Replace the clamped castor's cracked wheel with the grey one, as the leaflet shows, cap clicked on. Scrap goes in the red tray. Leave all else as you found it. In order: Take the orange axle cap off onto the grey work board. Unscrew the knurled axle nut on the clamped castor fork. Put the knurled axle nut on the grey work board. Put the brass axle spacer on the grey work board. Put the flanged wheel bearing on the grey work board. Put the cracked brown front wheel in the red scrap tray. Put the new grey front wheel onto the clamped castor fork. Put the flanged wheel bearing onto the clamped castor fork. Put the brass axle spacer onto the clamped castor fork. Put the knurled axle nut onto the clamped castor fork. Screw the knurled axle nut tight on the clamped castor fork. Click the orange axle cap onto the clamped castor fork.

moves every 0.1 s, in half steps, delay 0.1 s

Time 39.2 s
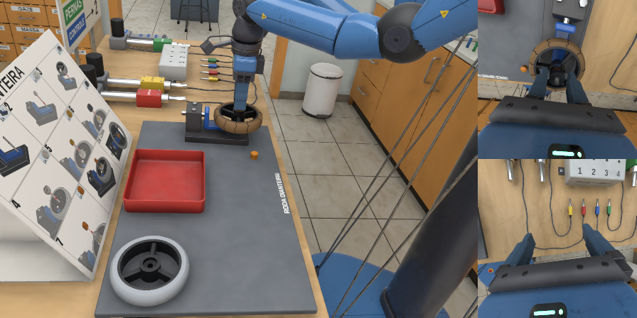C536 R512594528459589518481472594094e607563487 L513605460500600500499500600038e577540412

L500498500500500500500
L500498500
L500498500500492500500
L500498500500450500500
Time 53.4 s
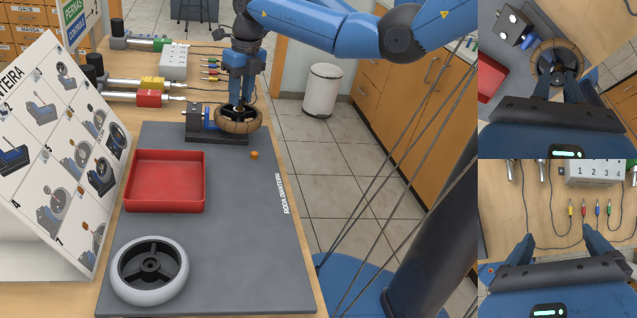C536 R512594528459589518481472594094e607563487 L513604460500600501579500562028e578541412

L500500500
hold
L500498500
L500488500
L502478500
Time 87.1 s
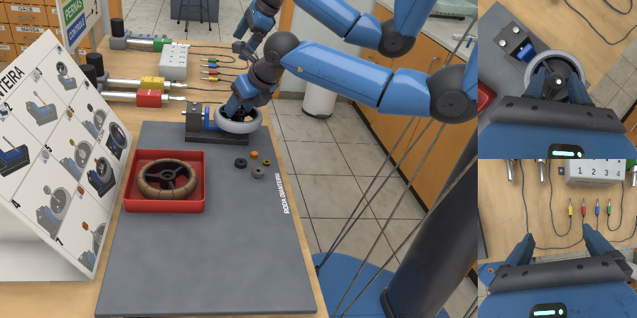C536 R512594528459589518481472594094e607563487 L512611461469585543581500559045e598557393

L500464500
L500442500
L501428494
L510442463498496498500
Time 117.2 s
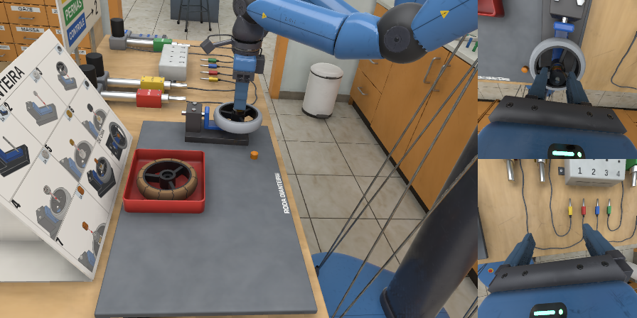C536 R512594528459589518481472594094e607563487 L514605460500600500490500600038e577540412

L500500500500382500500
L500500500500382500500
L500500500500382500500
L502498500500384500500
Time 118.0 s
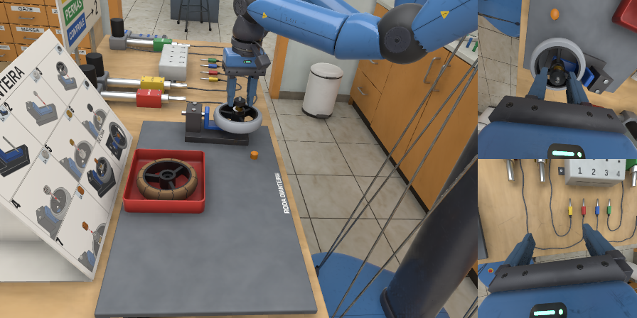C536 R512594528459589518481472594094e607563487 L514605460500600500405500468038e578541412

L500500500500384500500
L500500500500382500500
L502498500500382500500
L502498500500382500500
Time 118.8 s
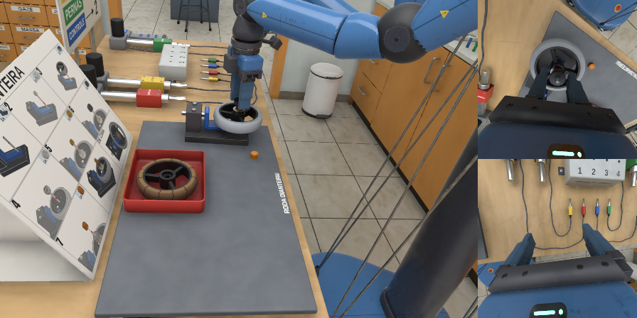C536 R512594528459589518481472594094e607563487 L514605460500600500552500414038e578540412

L500498500500382500500
L500498502500384500500
L502500500500384500500
L500500500500390500462
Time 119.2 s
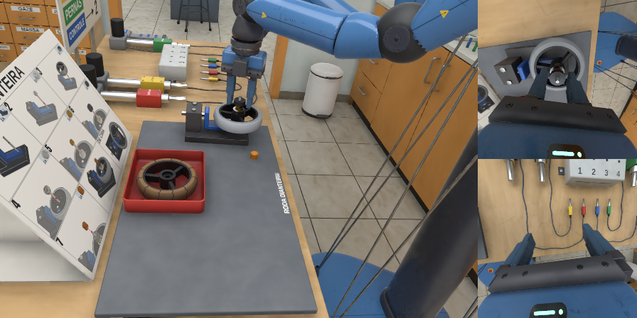C536 R512594528459589518481472594094e607563487 L513605460500600500599500487038e577540412

L500500500500432500500
L500500500500476500500
hold
hold
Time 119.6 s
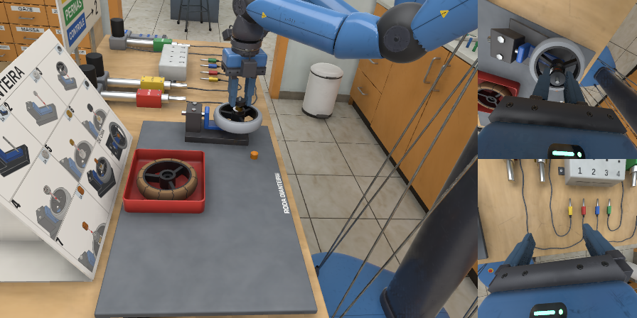C536 R512594528459589518481472594094e607563487 L513605460500600500596500528029e577540412

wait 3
L502500500500550500500
L502500500500600500500
L500500500500616500500
L500500500500616500500
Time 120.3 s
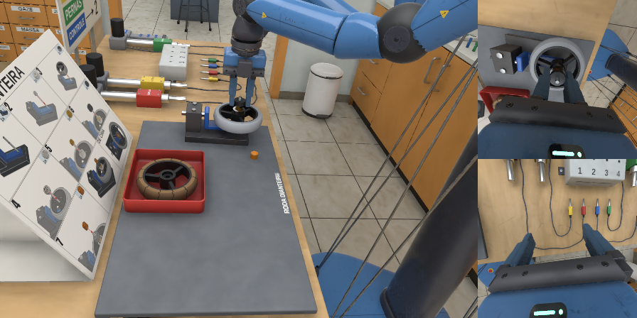C536 R512594528459589518481472594094e607563487 L514605460500600500600500491028e577540412

L500500500500618500500
L500500500500618500500
L500500500500618500500
L500500500500618500500
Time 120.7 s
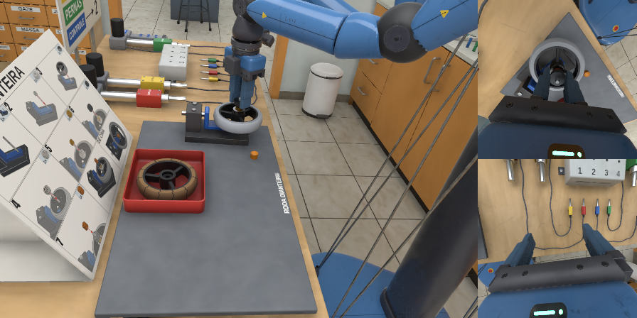C536 R512594528459589518481472594094e607563487 L514605460500600500556500417028e577540412

L500500500500616500500
L500500500500618500500
L500500500500618500500
L500500500500618500500
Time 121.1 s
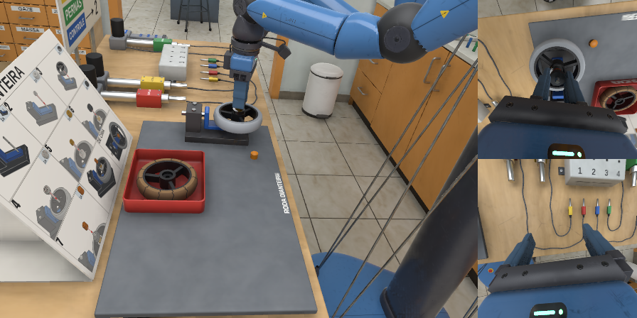C536 R512594528459589518481472594094e607563487 L514605459500600500470500405028e578540412

L500500500500618500500
L500500500500616500500
L500500500500616500500
L500500500500618500500
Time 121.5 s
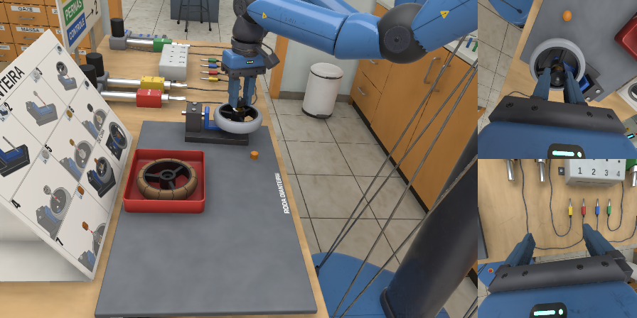C536 R512594528459589518481472594094e607563487 L514605459500600500407500464028e578540412

L500500500500618500500
L500500500500618500500
L500500500500618500500
L500500500500616500500
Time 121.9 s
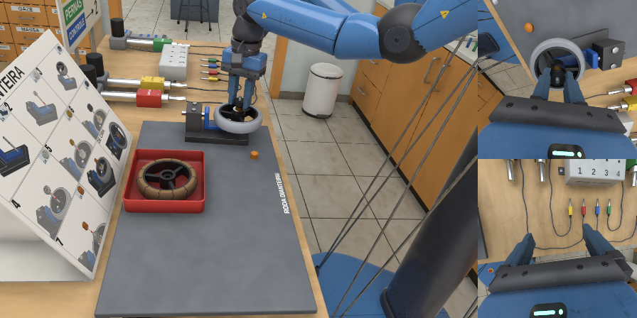C536 R512594528459589518481472594094e607563487 L513605459500600500414500551028e578540412

L502500500500616500500
L502500500500618500500
L502500500500618500500
L502500500500610500510
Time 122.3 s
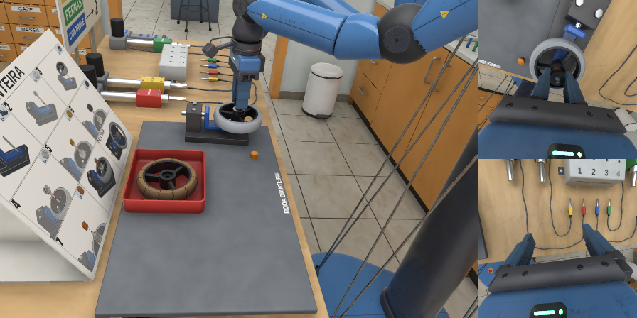C536 R512594528459589518481472594094e607563487 L513605459500600500485500599028e578540412

L502500500500568500509
L502500500500524500500
hold
hold
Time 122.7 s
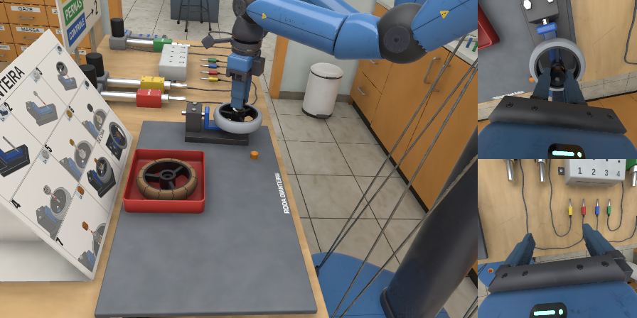C536 R512594528459589518481472594094e607563487 L513605460500600500537500593028e578540412

hold
hold
hold
L500498500500492500500
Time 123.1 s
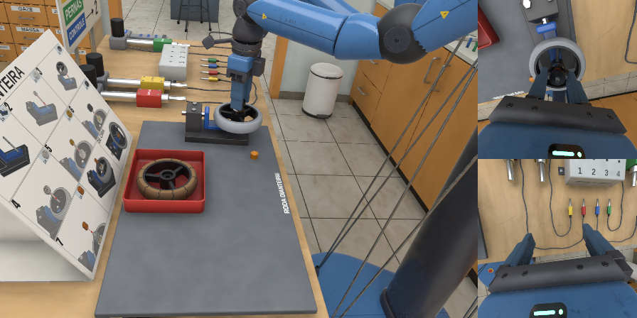C536 R512594528459589518481472594094e607563487 L514605459500600500537500593037e578541412

L498498500500450500500
L498498500500406500500
L500500500500386500500
L500500500500382500500
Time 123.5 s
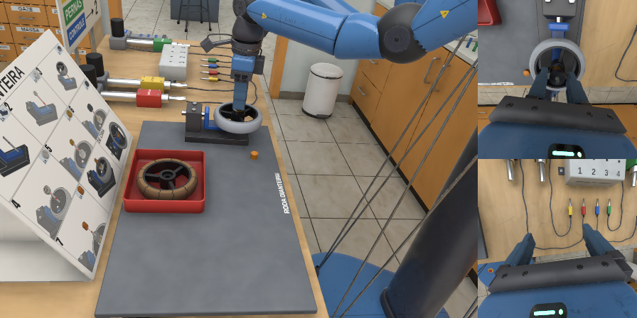C536 R512594528459589518481472594094e607563487 L513605460500600500501500600037e577540412

L500500500500382500500
L500498500500384500500
L502498500500382500500
L502500500500382500500
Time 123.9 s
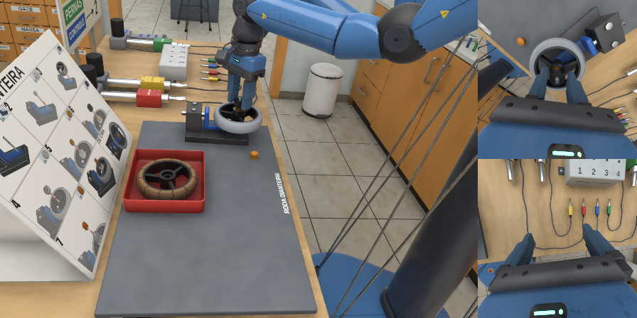C536 R512594528459589518481472594094e607563487 L513605460500600500423500563037e578540412

L500500500500382500500
L500500500500384500500
L500500500500384500500
L500500500500382500500
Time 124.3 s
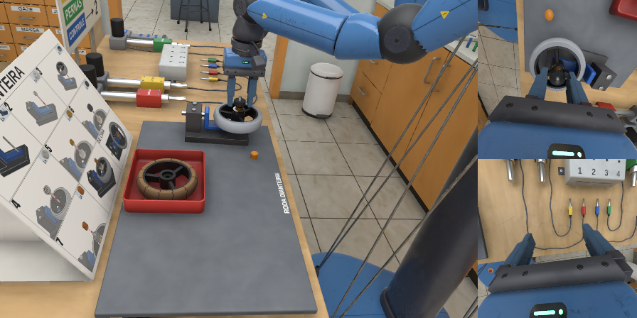C536 R512594528459589518481472594094e607563487 L513605460500600500402500479037e578541412

L500498500500382500500
L502498500500384500500
L500500500500382500500
L500500500500382500500
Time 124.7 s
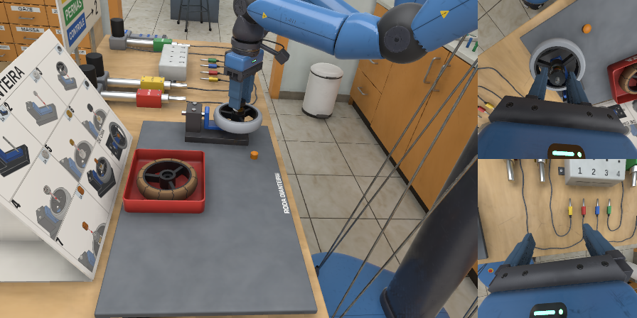C536 R512594528459589518481472594094e607563487 L514605460500600500455500411037e578540412

L500498500502384500500
L500500500502384500500
L502500498500382500500
L500498500500382500500
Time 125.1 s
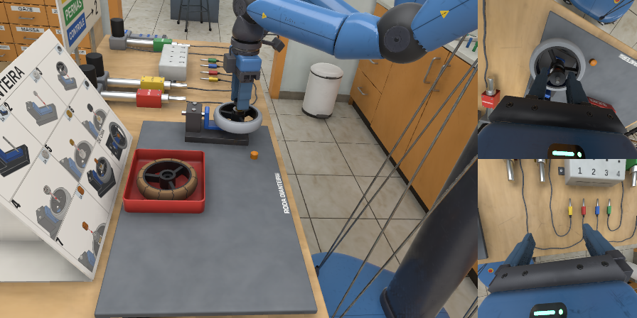C536 R512594528459589518481472594094e607563487 L514605460500600500542500409037e577540412

L500500500500384500500
L500500500500382500500
L500500500500382500500
L500498500500390500462
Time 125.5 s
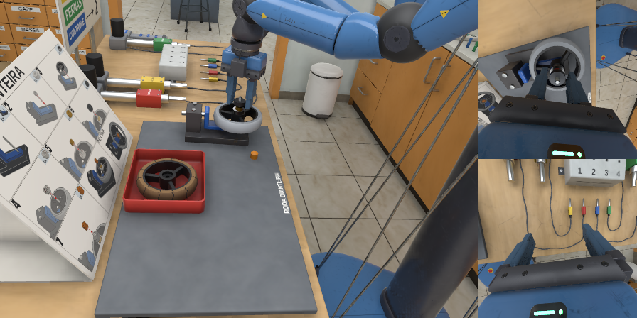C536 R512594528459589518481472594094e607563487 L513605459500600500597500476037e577540412

L502498500500432500500
hold
hold
L500500500500500500500
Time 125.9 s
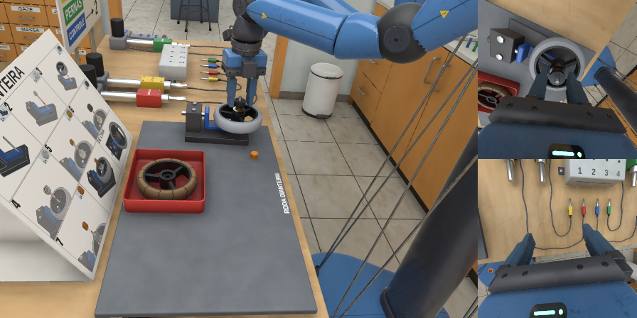C536 R512594528459589518481472594094e607563487 L514605459500600500596500528033e577540412

hold
hold
hold
L500500500500550500500
L500500500500600500500
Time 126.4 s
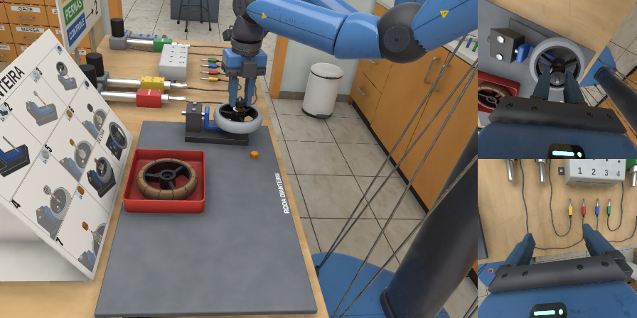C536 R512594528459589518481472594094e607563487 L514605459500600500596500528029e577540412

L500500500500616500500
L500500500500616500500
L500500500500618500500
L500500500500618500500
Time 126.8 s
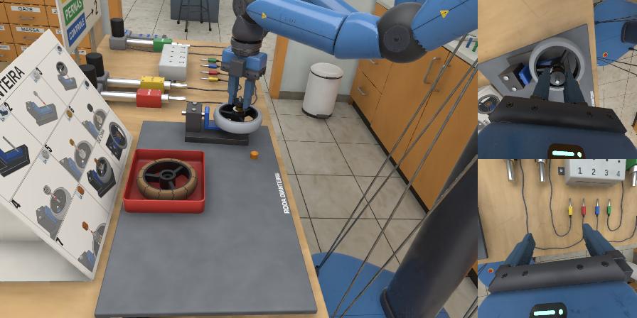C536 R512594528459589518481472594094e607563487 L513605459500600500586500449029e577540412

L500500500500618500500
L500500500500618500500
L500500500500618500500
L500500500500616500500
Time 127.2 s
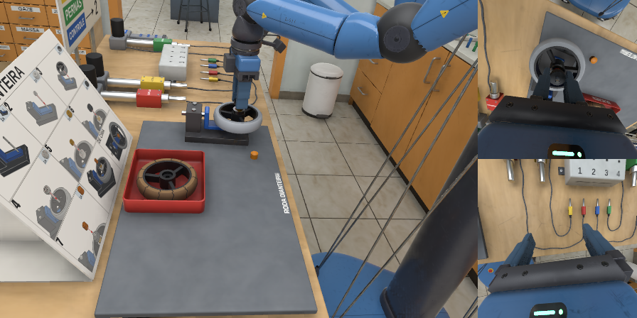C536 R512594528459589518481472594094e607563487 L513605459500600500514500401029e577540412

L500500500500616500500
L502500500500618500500
L500500500500618500500
L500500500500618500500
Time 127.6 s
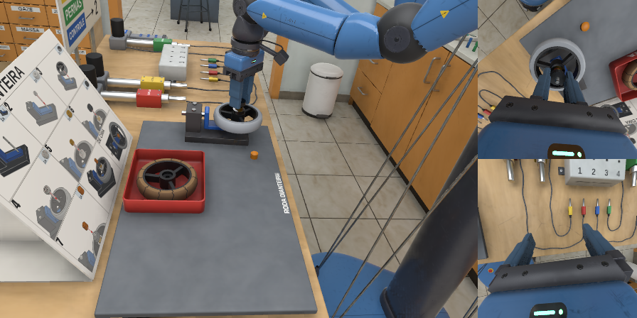C536 R512594528459589518481472594094e607563487 L513605459500600500432500427029e578540412

L500500500500618500500
L500500500500618500500
L500500500500618500500
L500500500500616500500
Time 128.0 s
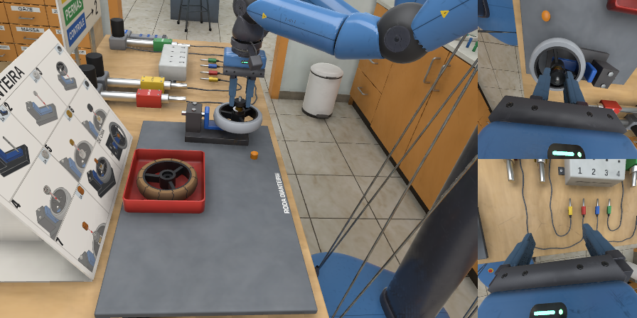C536 R512594528459589518481472594094e607563487 L514605460500600500400500508029e577540412

L500500500500616500500
L500500500500618500500
L500500500500618500500
L500500500500618500500
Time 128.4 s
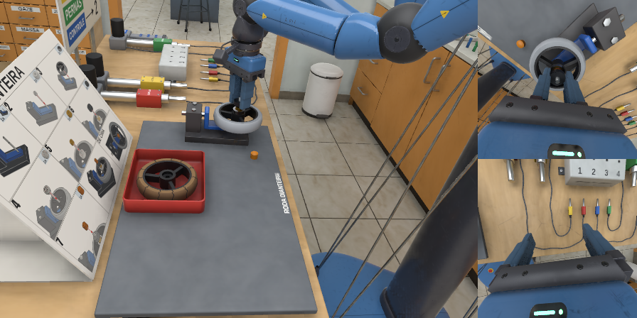C536 R512594528459589518481472594094e607563487 L514605459500600500444500583029e577540412

L500500500500618500500
L500500500500608500510
L500500500500568500509
L500500500500524500500
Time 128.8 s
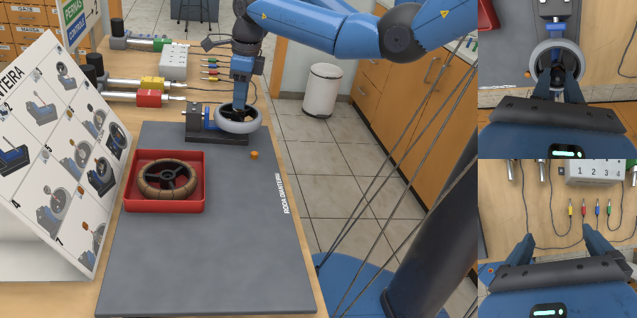C536 R512594528459589518481472594094e607563487 L514605459500600500527500596029e577540412

hold
hold
hold
L502500500500492500500
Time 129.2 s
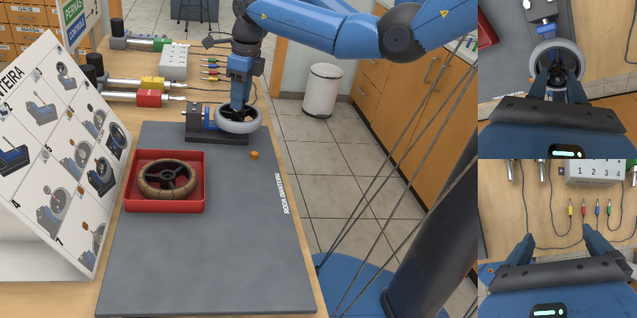C536 R512594528459589518481472594094e607563487 L513606460500600500537500593038e577540412

L502500500500450500500
L500500500500406500500
L500498500500386500500
L500498500500384500500
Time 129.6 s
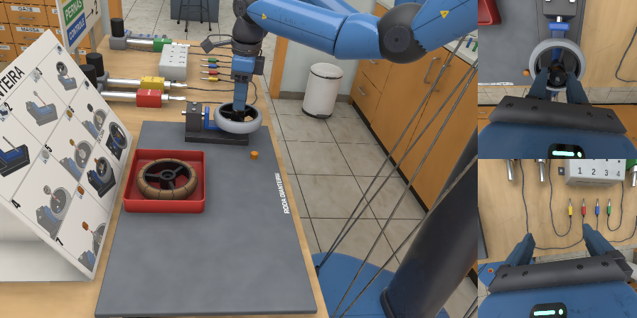C536 R512594528459589518481472594094e607563487 L514606460500600500501500600038e577540412

L500500500500382500500
L500500500500382500500
L500500500500384500500
L502500500500384500500
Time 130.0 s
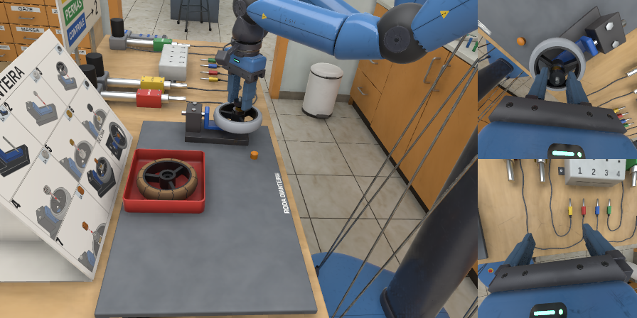C536 R512594528459589518481472594094e607563487 L513606460500600500422500563038e578540412

L502500500500382500500
L500498500500382500500
L500498500500384500500
L500500500500382500500
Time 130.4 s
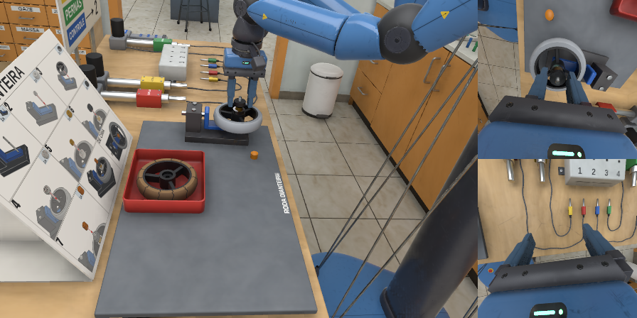C536 R512594528459589518481472594094e607563487 L514606460500600500402500479038e578541412

L500500500500382500500
L500498500500382500500
L500500500500382500500
L500500500500384500500
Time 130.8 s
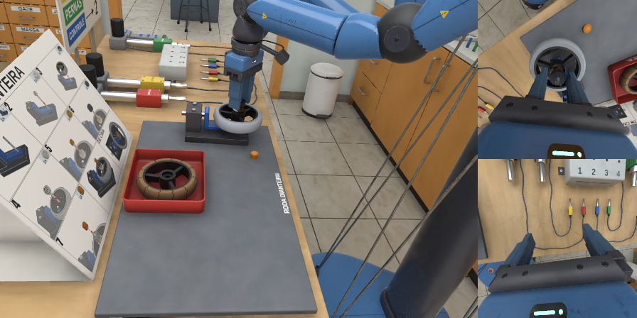C536 R512594528459589518481472594094e607563487 L514605460500600500455500410038e578540412

L502500500502384500500
L502498500502382500500
L500500498500382500500
L500500500500382500500
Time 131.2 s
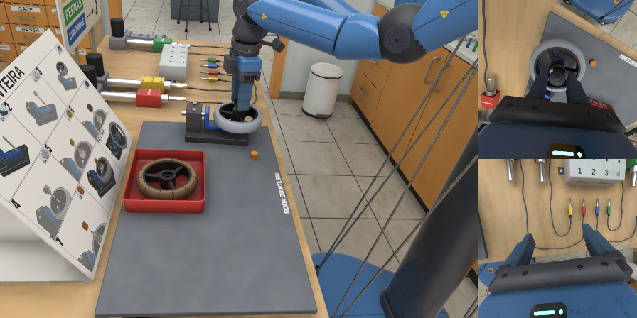C536 R512594528459589518481472594094e607563487 L514606460500600500542500409038e578540412

L500500500500382500500
L500498500500382500500
L500498500500384500500
L500500500500392500462
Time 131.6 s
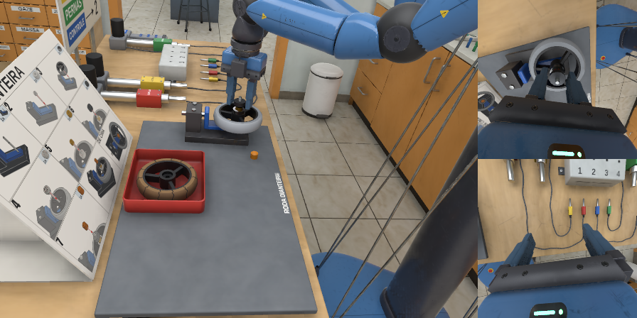C536 R512594528459589518481472594094e607563487 L514605460500600500597500476038e577540412

L500500500500432500500
L500500500500476500500
hold
hold
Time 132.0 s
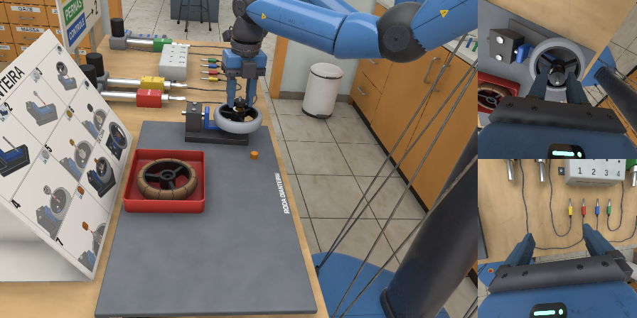C536 R512594528459589518481472594094e607563487 L513606460500600500596500528031e577540412

hold
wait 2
L502498500500550500500
L502498500500600500500
L500498500500616500500
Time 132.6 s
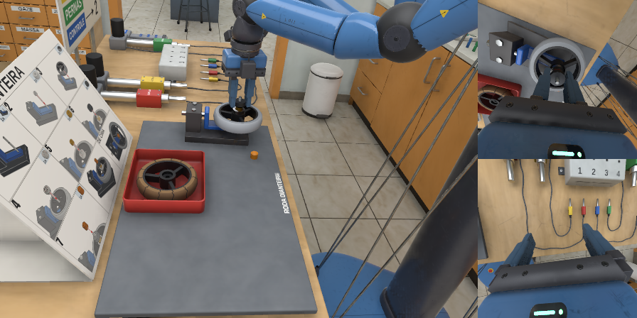C536 R512594528459589518481472594094e607563487 L514606460500600500599500513028e577540412

L500498500500616500500
L500498500500618500500
L500498500500618500500
L500498500500618500500
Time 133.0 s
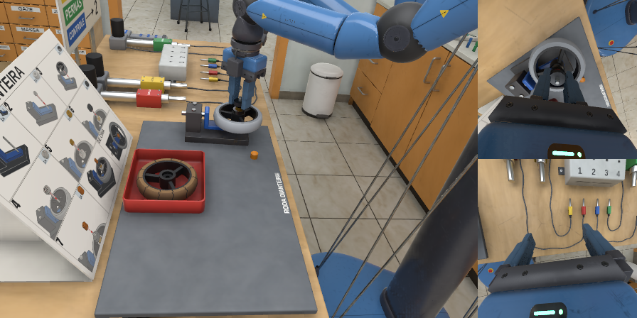C536 R512594528459589518481472594094e607563487 L514606460500600500573500431028e577540412

L500498500500618500500
L500498500500616500500
L500498500500618500500
L500498500500618500500
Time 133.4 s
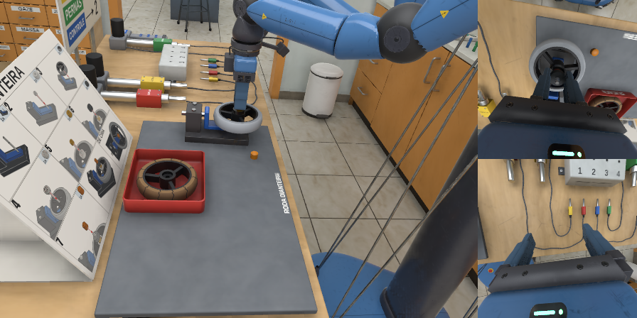C536 R512594528459589518481472594094e607563487 L514606459500600500492500400028e578540412

L500498500500618500500
L500498500500618500500
L500498500500618500500
L500498500500618500500
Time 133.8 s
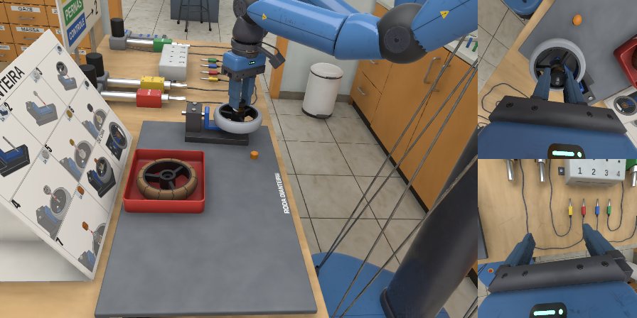C536 R512594528459589518481472594094e607563487 L514606459500600500417500444028e578540412

L500498500500618500500
L500498500500616500500
L500498500500616500500
L500498500500618500500
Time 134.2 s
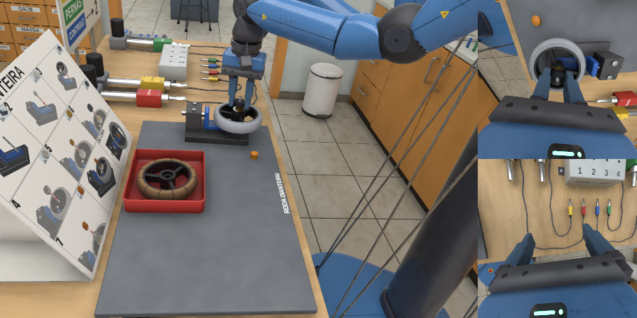C536 R512594528459589518481472594094e607563487 L513606459500600500404500530028e578540412

L500498500500618500500
L502498500500618500500
L502498500500618500500
L502498500500618500500
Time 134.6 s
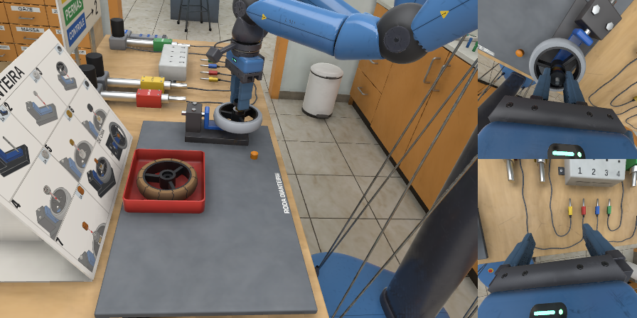C536 R512594528459589518481472594094e607563487 L513606459500600500464500593028e578540412

L502498500500608500510
L502498500500568500500
hold
hold
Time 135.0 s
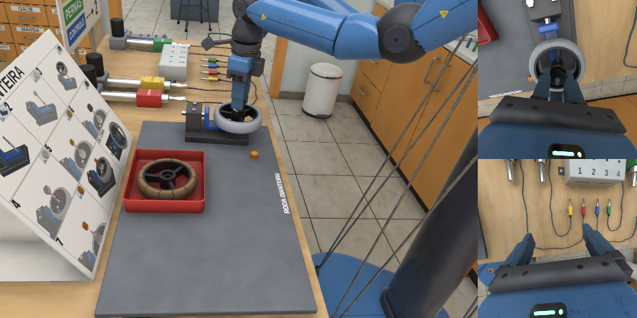C536 R512594528459589518481472594094e607563487 L513606460500600500536500593028e577540412

L500500500500492500500
L500500500500450500500
L500500500500406500500
L500500500500386500500
